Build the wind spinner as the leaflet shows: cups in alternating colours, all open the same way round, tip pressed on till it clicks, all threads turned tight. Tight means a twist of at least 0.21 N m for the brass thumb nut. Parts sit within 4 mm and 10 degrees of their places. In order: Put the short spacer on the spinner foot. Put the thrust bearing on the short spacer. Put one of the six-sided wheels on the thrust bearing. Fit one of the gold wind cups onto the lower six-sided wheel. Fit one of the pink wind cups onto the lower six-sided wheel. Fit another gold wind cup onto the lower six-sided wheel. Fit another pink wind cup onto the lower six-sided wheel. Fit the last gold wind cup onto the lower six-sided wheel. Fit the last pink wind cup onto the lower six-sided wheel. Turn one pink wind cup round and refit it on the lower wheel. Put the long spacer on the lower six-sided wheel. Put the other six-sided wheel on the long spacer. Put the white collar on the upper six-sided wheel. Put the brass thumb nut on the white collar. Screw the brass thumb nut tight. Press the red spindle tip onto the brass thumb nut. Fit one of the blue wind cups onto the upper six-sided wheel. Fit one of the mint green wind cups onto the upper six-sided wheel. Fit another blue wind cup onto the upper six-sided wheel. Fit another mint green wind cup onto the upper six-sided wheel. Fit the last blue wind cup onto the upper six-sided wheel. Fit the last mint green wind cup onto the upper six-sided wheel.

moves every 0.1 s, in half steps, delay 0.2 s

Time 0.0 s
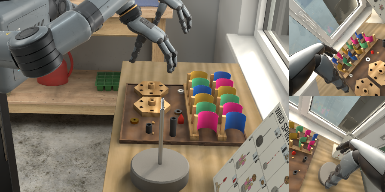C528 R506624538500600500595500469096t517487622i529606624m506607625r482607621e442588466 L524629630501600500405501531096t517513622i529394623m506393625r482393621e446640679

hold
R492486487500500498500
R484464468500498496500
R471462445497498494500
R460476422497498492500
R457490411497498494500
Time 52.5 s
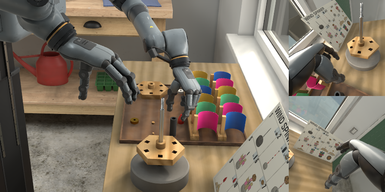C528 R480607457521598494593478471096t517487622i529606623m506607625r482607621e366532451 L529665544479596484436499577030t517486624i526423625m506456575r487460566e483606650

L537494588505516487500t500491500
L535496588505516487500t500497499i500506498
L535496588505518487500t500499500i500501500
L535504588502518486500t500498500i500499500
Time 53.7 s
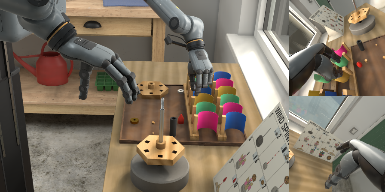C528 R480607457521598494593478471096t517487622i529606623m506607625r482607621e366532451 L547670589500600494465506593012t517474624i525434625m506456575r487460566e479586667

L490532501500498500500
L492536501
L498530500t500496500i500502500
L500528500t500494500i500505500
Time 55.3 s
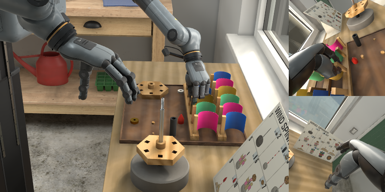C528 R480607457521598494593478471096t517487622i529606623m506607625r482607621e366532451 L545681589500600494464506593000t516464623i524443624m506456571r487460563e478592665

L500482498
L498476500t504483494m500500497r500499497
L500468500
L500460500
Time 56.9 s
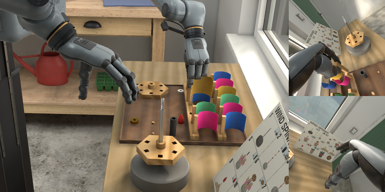C528 R480607457521598494593478471096t517487622i529606623m506607625r482607621e366532451 L537649556499600495484505599000t515464623i524443624m506455564r487458557e489587658

L476496400500516498500
L474498402500516498500e531516424
L474498402498516498500
L476500402498516500500
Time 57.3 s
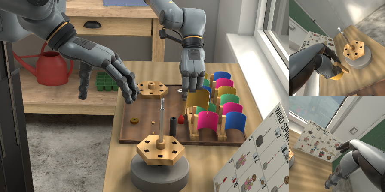C528 R480607457521598494593478471096t517487622i529606623m506607625r482607621e366532451 L532648534499600495497505600000t516464623i524443624m506455564r486457557e497594642

L476506402500518500500
L474516406500518498500
L481528430498514498500
L489534459498510498500
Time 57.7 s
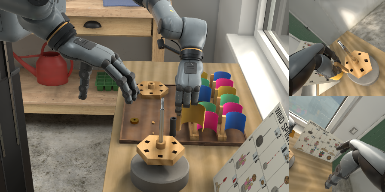C528 R480607457521598494593478471096t517487622i529606623m506607625r482607621e366532451 L526649512498600495510505599000t517464623i524443624m506455564r486457557e502597622

L496524484
hold
L500500502
hold
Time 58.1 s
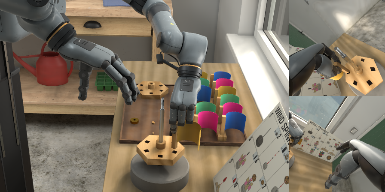C528 R480607457521598494593478471096t517487622i529606623m506607625r482607621e366532451 L523655501499600495518505598000t517464623i524443624m506455564r486457557e502599611

L500500500500502500500
L502506498498504500500
L504512498496506500500
L502514500
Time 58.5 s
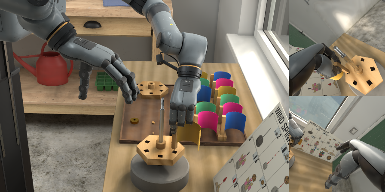C528 R480607457521598494593478471096t517487622i529606623m506607625r482607621e366532451 L523655501499600495519505598000t517464623i524443624m506455564r486457557e502599611

L500510500500500500500
L498508500500494500500
L498504500500488500500
L500504502500486500500
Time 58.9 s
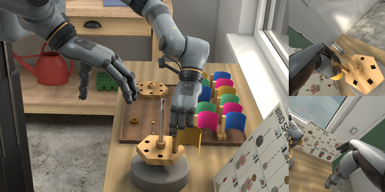C528 R480607457521598494593478471096t517487622i529606623m506607625r482607621e366532451 L524657501499600493521507598000t517464623i524443624m506455564r486457557e501600610

L500504500500488500500
L500508500500498500500
L500512500500506500500
L500514500500508500500
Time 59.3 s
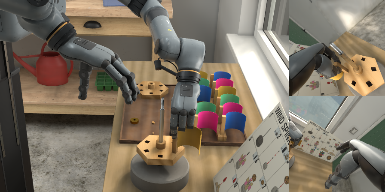C528 R480607457521598494593478471096t517487622i529606623m506607625r482607621e366532451 L524658501499600493512507599000t517464623i524443624m506455564r486457557e500602611

L500512500e503496496
L502506504500494500500
L503500508500484500500
L503500512500474500500
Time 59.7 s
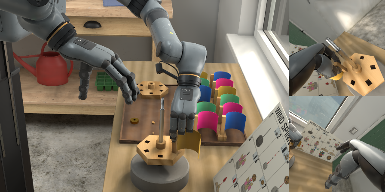C528 R480607457521598494593478471096t517487622i529606623m506607625r482607621e366532451 L524661501498600493516507598000t517464623i524443624m506455564r486457557e500602610

L506502515500466500500
L504500514500464500500
L502500514500464500500
L502502514500464500500
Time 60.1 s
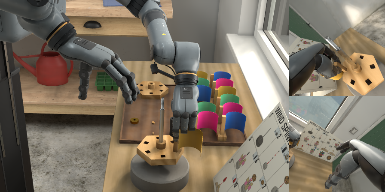C528 R480607457521598494593478471096t517487622i529606623m506607625r482607621e366532451 L525661503500600493497507600000t517464623i524443624m506455564r486457557e499604615

L502502514500464500500
L500500514502466498500
L500500514502466498500
L498502514500464500500
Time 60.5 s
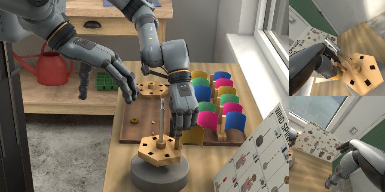C528 R480607457521598494593478471096t517487622i529606623m506607625r482607621e366532451 L525661506501600493470507595000t517464623i524443624m506455564r486457557e494610619

L496500515500464500500
L496500515500464500500
L495500513500464500500
L494500513502464500500
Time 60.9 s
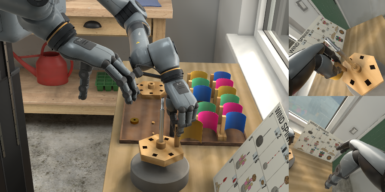C528 R480607457521598494593478471096t517487622i529606623m506607625r482607621e366532451 L525661510503600494445507583000t517464623i524443624m506455564r486457557e488616621

L494500513502466498500
L495502511502474498500e485512494
L497500504500482500500e493506495
L498500502500490500500
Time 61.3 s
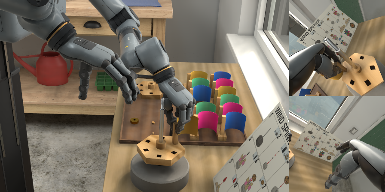C528 R480607457521598494593478471096t517487622i529606623m506607625r482607621e366532451 L524661513505600495425507565000t517464623i524443624m506455564r486457557e482622619

hold
Lt506483494
hold
Lt505487496i499513495
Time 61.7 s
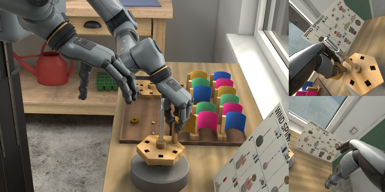C528 R480607457521598494593478471096t517487622i529606623m506607625r482607621e366532451 L524661513506600495419507558000t517464623i524443624m506455564r486457557e481623619

Lt501495499i500505499
Lt499500500i500499500
Lt499501500
Lt500502500i500498500
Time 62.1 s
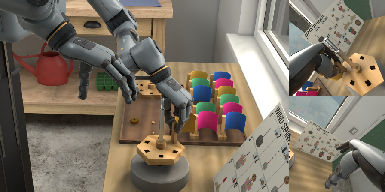C528 R480607457521598494593478471096t517487622i529606623m506607625r482607621e366532451 L523661513506600496419507559000t517465623i524442625m506455564r486457557e481623618

Lt500502500i500498500
Lt501506500i501494500m500500502r500501501
Lm500501505r500501505
Lm500502507r500503506
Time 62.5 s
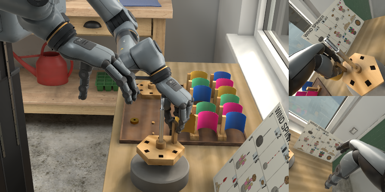C528 R480607457521598494593478471096t517487622i529606623m506607625r482607621e366532451 L523661513506600496419507559003t516467624i525440625m506455564r486457557e481623618

Lt500502500m500501507r500502507
Lm500500506r500501505
L500492500
L500480500
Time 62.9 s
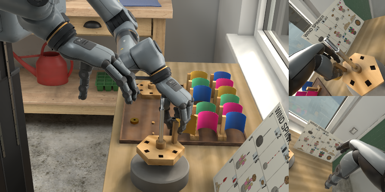C528 R480607457521598494593478471096t517487622i529606623m506607625r482607621e366532451 L523661513506600496419507559010t517472624i525435625m506457571r487460563e481623618

L500466502r500500501
L500456502
L506444503500504502500
L517438510500510502500
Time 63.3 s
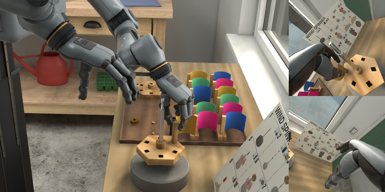C528 R480607457521598494593478471096t517487622i529606623m506607625r482607621e366532451 L524657514506600495419507558011t517473624i525434625m506456574r487460566e482622618

L542456529500518500500
L564484547500524500500
L573510556500526502500
L570528560500526502500e515466557
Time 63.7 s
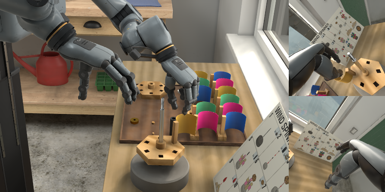C528 R480607457521598494593478471096t517487622i529606623m506607625r482607621e366532451 L528646516505600495424507565011t517473624i525434625m506456574r487460567e486618621

L557536568498526500500e508466562
L544536577498526500500e498468565
L527536585500526502500
L515538589500526502500
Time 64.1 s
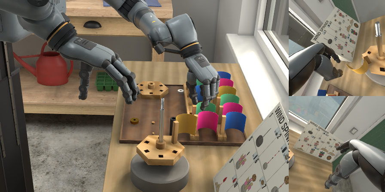C528 R480607457521598494593478471096t517487622i529606623m506607625r482607621e366532451 L543651530503600495439506579011t517473624i525434625m506456574r487460567e489611634

L506544586498524502500
L503550576498522500500
L502552552500518500500
L499548528502512502500
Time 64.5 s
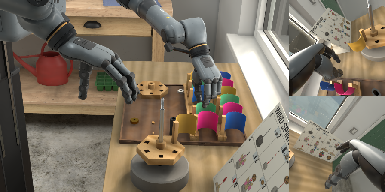C528 R480607457521598494593478471096t517487622i529606623m506607625r482607621e366532451 L547660549501600494455506589011t517473624i525434625m506456574r487460567e487604648

L499528510
L500508502500502500500
hold
hold
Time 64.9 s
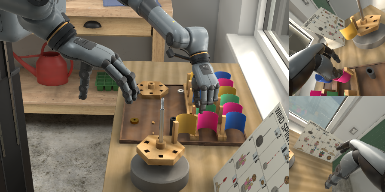C528 R480607457521598494593478471096t517487622i529606623m506607625r482607621e366532451 L547669556500600494464506593011t517473624i525434625m506456574r487460567e485603650

L492518501500498500500
L486534500
L488538499
L494534501t500497500i500503500
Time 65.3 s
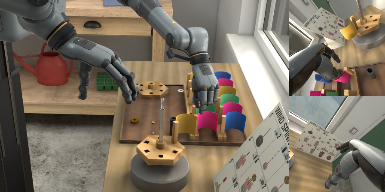C528 R480607457521598494593478471096t517487622i529606623m506607625r482607621e366532451 L546670557500600494464506593011t517473624i525434625m506456574r487460567e485603650

L498532500t500495500i500505500
L500530500t500495500
L500518500t500495500i500505500
L500504500500498500500t500496500i500505500
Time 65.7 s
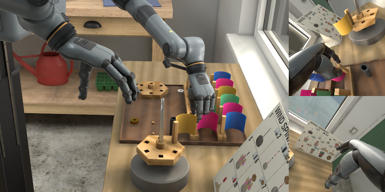C528 R480607457521598494593478471096t517487622i529606623m506607625r482607621e366532451 L545678557500600494464506593007t517470624i525437625m506456574r487460567e483607649

Lt500496500i500505500
Li500503499
Lt501490497i499509496m500500498r500500498
Lt502484494i499515493m500500497r500500497
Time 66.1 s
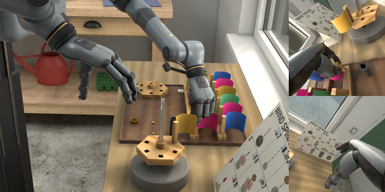C528 R480607457521598494593478471096t517487622i529606623m506607625r482607621e366532451 L545681556500600494463506593001t517466624i524442626m506456574r487460567e483608648

Lt503482493i499517493m500500497r500500497
L500498500i499518493m500500497r500500497
L500494500t503483494m500500497r500500497
L500490500m500500497r500500497
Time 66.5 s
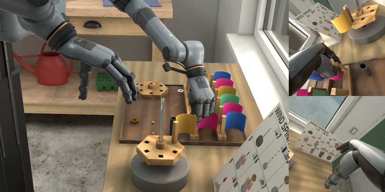C528 R480607457521598494593478471096t517487622i529606623m506607625r482607621e366532451 L545681557500600494463506593000t516464623i524443625m506456571r487460564e483608648

L498488500m500500497r500500497
L498484500
L498480500m500500497r500499497
L500472500
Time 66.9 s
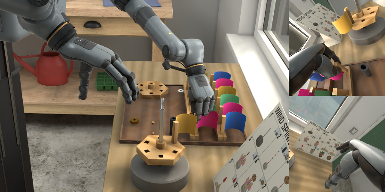C528 R480607457521598494593478471096t517487622i529606623m506607625r482607621e366532451 L545679557500600494463506593000t515464623i524443625m506456567r487460560e483607649

L500462500
L500446498500502502500t505482494m500499498r500499499
L503432492500504502500
L509420479500506500500
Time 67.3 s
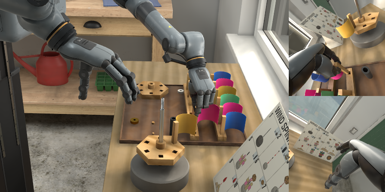C528 R480607457521598494593478471096t517487622i529606623m506607625r482607621e366532451 L545673557500600494463506593000t514464623i524444625m506456565r487459557e483605651

L516418464500510500500
L525430445500512500500
L529448426502514500500
L532470414502516500500t507483494r500499500
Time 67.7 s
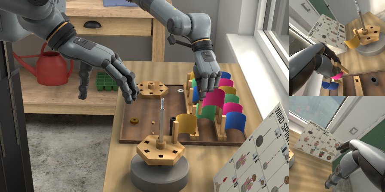C528 R480607457521598494593478471096t517487622i529606623m506607625r482607621e366532451 L547654551500600494469506595000t514464623i524443625m506455563r487458557e488599650

L531486408500516500500
L516492403500518498500
L497494406500520498500
L469494413500520498500
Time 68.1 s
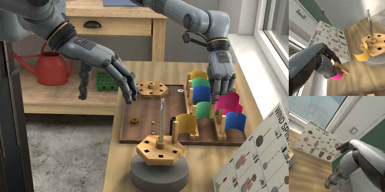C528 R480607457521598494593478471096t517487622i529606623m506607625r482607621e366532451 L554648531499600495481505598000t516464623i524443625m506455563r486457557e498598633

L444494422500520498500
L426496439500518498500e501504474
L417498450498516498500e499506488
L414506456498516498500
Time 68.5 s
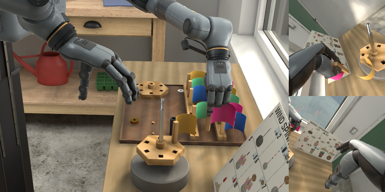C528 R480607457521598494593478471096t517487622i529606623m506607625r482607621e366532451 L545647512499600495496505600000t516464623i524443625m506455563r486457557e502598617

L417516460500516498500
L436528470500514500500
L461536481500512500500
L483524492
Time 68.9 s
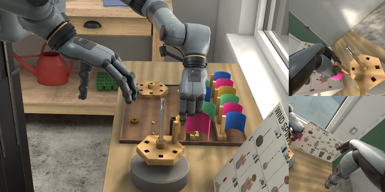C528 R480607457521598494593478471096t517487622i529606623m506607625r482607621e366532451 L527650503500600495508505600000t516464623i524443625m506455563r486457557e501601613

hold
hold
hold
L500500500
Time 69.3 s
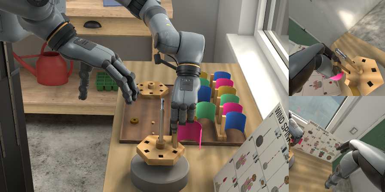C528 R480607457521598494593478471096t517487622i529606623m506607625r482607621e366532451 L524654501500600495512505599000t516464623i524443625m506455563r486457557e500603611

hold
L500506500498502502500
L502514502493508505500
L502518502493508505500
L500514500496502502500
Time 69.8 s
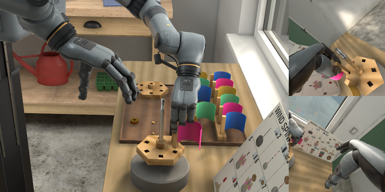C528 R480607457521598494593478471096t517487622i529606623m506607625r482607621e366532451 L523654501499600495513506599000t516464623i524443625m506455563r486457557e499603611

L500508500498496500500
L500506500500490500500
L500504502500486500500
L498504502500486500500
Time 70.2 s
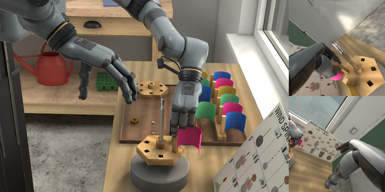C528 R480607457521598494593478471096t517487622i529606623m506607625r482607621e366532451 L524658501496600491515510598000t516464623i524443625m506455563r486457557e498605611

L500506502
L500508500500502500500
L500512498500508500500
L500514498500508498500
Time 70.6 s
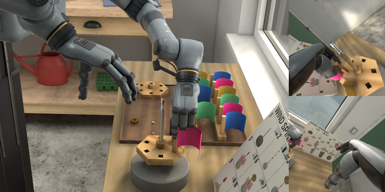C528 R480607457521598494593478471096t517487622i529606623m506607625r482607621e366532451 L524659501497600491506509599000t516464623i524443625m506455563r486457557e497606613

L500510502500500500500
L501504506500490500500
L503500510500478500500
L505502511500470500500
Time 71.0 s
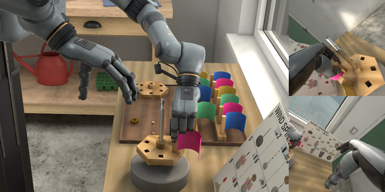C528 R480607457521598494593478471096t517487622i529606623m506607625r482607621e366532451 L524661501497600491510509599000t516464623i524443625m506455563r486457557e497606612

L504502514500466500500
L502500514500466500500
L502500514500466500500
L502500514500466500500
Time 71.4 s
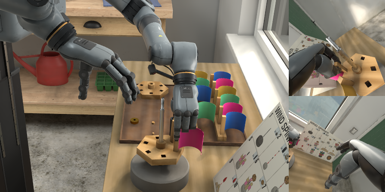C528 R480607457521598494593478471096t517487622i529606623m506607625r482607621e366532451 L525661504499600490489509599000t516464623i524443625m506455563r486457557e494610616

L500502514500466498500
L499500512500464498500
L498500514502464500500
L498500514502466500500
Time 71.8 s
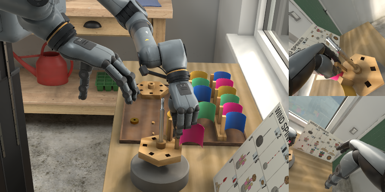C528 R480607457521598494593478471096t517487622i529606623m506607625r482607621e366532451 L525661507501599490463510592000t516464623i524443625m506455563r486457557e488616620

L497500512500466500500e474522499
L495502513500466500500e473520497
L494502513502466498500
L494500513502464498500
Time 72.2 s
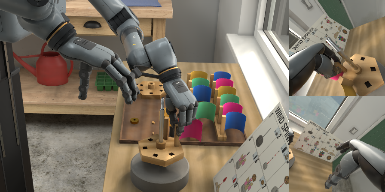C528 R480607457521598494593478471096t517487622i529606623m506607625r482607621e366532451 L525661510504600491442509581000t516464623i524443625m506455563r486457557e481622620

L493500511500470500500
L495502507500478500500t507482494i499518492
L497502504502486500500
hold
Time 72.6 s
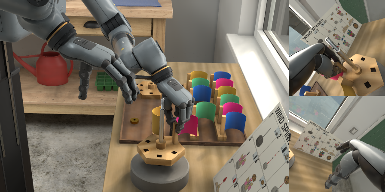C528 R480607457521598494593478471096t517487622i529606623m506607625r482607621e366532451 L524661513506599492421510561000t516464623i524443625m506455563r486457557e475627618

hold
hold
Lt505486495i499514494
Lt502495499i500505499
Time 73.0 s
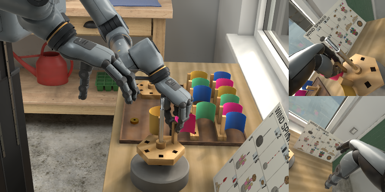C528 R480607457521598494593478471096t517487622i529606623m506607625r482607621e366532451 L523661514507600493418510556000t517464623i524443625m506455563r486457557e474628617

Lt500501500i500499500
Lt500501500i500499500
Lt500502500i500499500
Lt501502500i500498500
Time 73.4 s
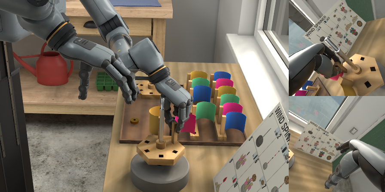C528 R480607457521598494593478471096t517487622i529606623m506607625r482607621e366532451 L523661513507600493418510556001t516466624i525442625m506455563r486457557e474628617

Lt501505500i501494500m500500502r500501502
Lt501506500i501493500m500501506r500501505
Li500495500m500502507r500502506
Lm500501507r500502506
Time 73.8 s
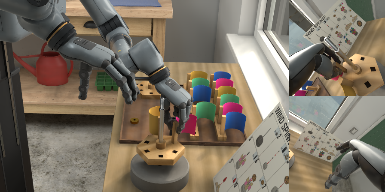C528 R480607457521598494593478471096t517487622i529606623m506607625r482607621e366532451 L523661513507600493418509556007t517470624i525437625m506455565r487458558e474628617

Lm500500505r500501505
Lm500499504
L500498500
L500490500r500500501
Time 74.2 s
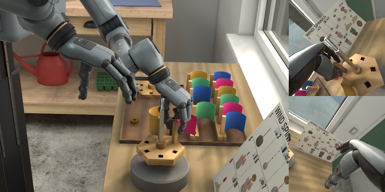C528 R480607457521598494593478471096t517487622i529606623m506607625r482607621e366532451 L523661513507600493418510556011t517473624i525434625m506457573r487460565e474628617

L500478500
L500464500
L500452504
L505442522500506500500
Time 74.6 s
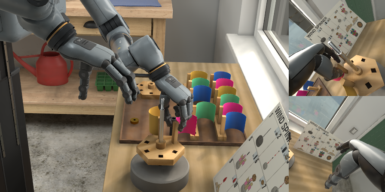C528 R480607457521598494593478471096t517487622i529606623m506607625r482607621e366532451 L523658513507600493418510556012t517473624i525434625m506456575r487460567e474627617

L510442545500510500500e519482542
L517462572500512502500
L520484594500514502500
L521502602500514502500
